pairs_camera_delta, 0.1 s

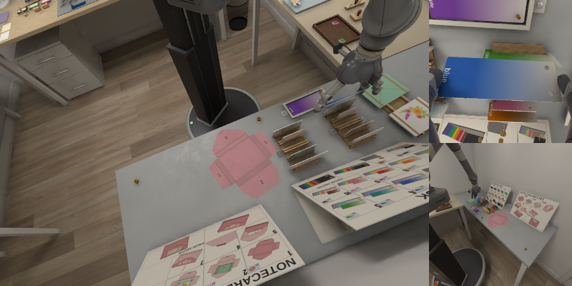R 436 -156 664, 18 46 87, 92 -39 2, 144, tips 0 -85 176, 30 109 169, 0 83 178, -30 108 169. Base. Camera 1516, -16 -41 -90

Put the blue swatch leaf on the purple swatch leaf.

position x=-23 y=-17 z=+13 rotation rx=+8.8 ry=-3.7 rz=+0.2 grip=-14 thumb thumb_x=+0 thumb_y=+3 thumb_z=+1 index index_x=+0 index_y=+0 index_z=+0 middle middle_x=+0 middle_y=-4 middle_z=+2 ring ring_x=+0 ring_y=+0 ring_z=+0 | base forward=+0 left=+0 turn_left=+0.0
